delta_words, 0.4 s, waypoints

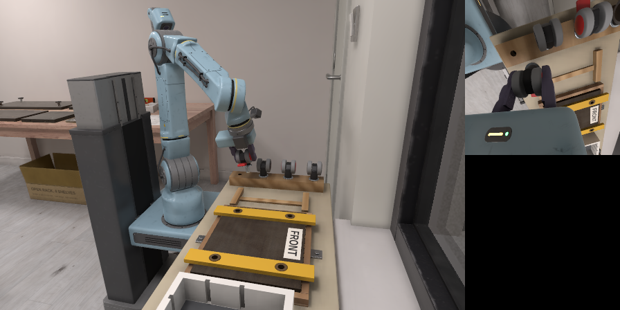R 42 288 797, 28 93 25, 92 -19 -33, 38. Camera 388, -1 33 94, 100 4 0

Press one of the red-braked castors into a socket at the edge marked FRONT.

R right 4 near 71 tipnear 21 ccw 43 tipright 2 close 10
